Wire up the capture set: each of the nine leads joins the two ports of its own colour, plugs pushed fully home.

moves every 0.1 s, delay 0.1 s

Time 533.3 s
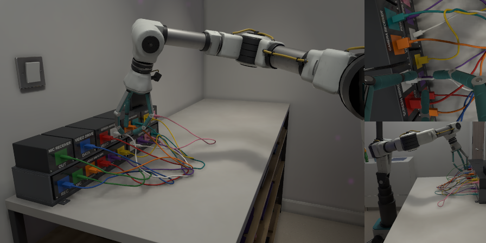C515 R457567474472592526535535413032t500478700i520511699m480511699e558506493

R506528508t500506499i493496498m507496498
R506526509t500517494i479488491m521488491
R505524509t500502501i499500501m501499501
R504522509t500508498i489494497m510494497
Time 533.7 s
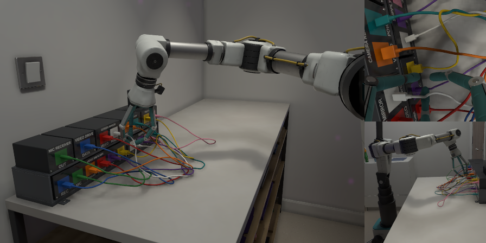C515 R459577477472592526535535413000t500492696i505502695m495503694e561511495

R501520508t500493504i508506505m492505505
R499518506
R497515504i508505503
R495512503
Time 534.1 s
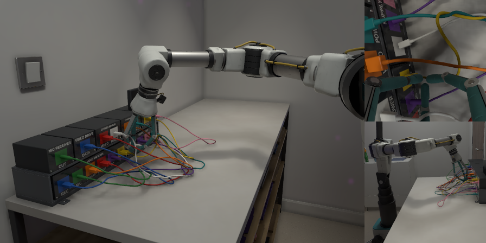C515 R459584480472592526536535413012t500486699i510506699m490506699e562513496

R496508501m499501500
hold
hold
hold
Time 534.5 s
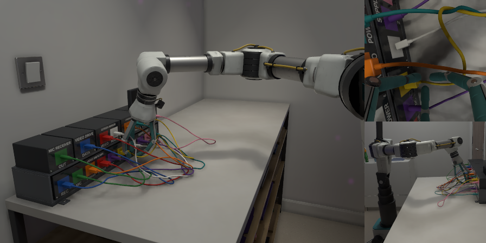C515 R458587481472592526535535413018t500485700i513508700m487508700e561515496

Rt500499500
hold
Rt500505500i496497500m505497500
R501499499
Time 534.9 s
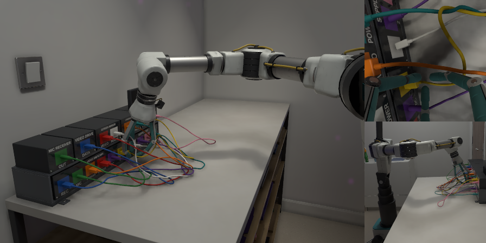C515 R458587481472592526535535413016t500486699i513507700m487507700e561515496

R500499499t500505500i496497500
Rt500505500i495498500m505497500
R499499500t500501500i495498500m505497500
R498499500i495498500
